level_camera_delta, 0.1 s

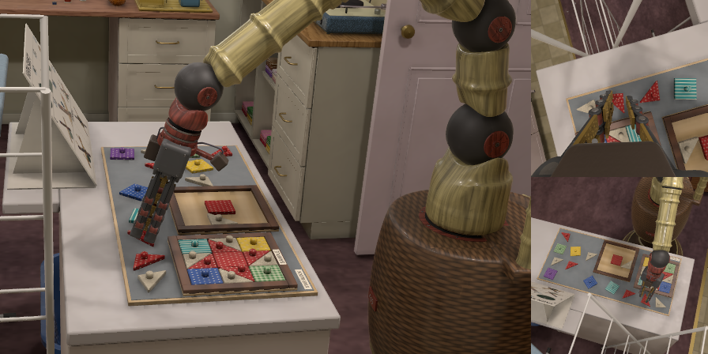R -158 714 1429, -29 96 0, 0 0 100, 26. Camera 795, 3 39 92, 100 -8 0

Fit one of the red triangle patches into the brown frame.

R497504497500496500500
